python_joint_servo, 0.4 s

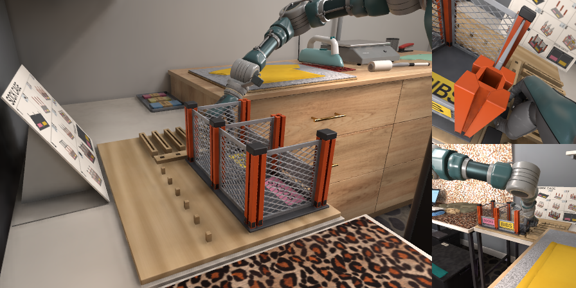R joints 46 74 -75 92 61 -26 42, 528 -372 39, 2 21 -98, 99 -12 0, 11, tips 15 29 123, 15 65 125, 7 43 71, -10 40 64, -21 39 57. Torso joints 669. Base. Camera 1011 380 401, -48 -79 -39, -85 52 -1
arm.servo_j([0.804, 1.298, -1.306, 1.612, 1.060, -0.460, 0.739])
arm.gripper.move(0.011)
arm.move_thumb(0.015, 0.029, 0.123)
arm.move_index(0.015, 0.065, 0.125)
arm.move_middle(0.007, 0.043, 0.071)
arm.move_ring(-0.010, 0.040, 0.064)
arm.move_little(-0.021, 0.039, 0.057)
torso.move(0.669)
base.move(0.000, 0.000, 0.000)

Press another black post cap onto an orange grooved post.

arm.servo_j([0.808, 1.304, -1.302, 1.622, 1.061, -0.469, 0.741])
arm.gripper.move(0.000)
arm.move_thumb(0.019, 0.059, 0.112)
arm.move_index(0.021, 0.036, 0.112)
arm.move_middle(0.007, 0.043, 0.067)
arm.move_ring(-0.010, 0.040, 0.059)
arm.move_little(-0.020, 0.040, 0.054)
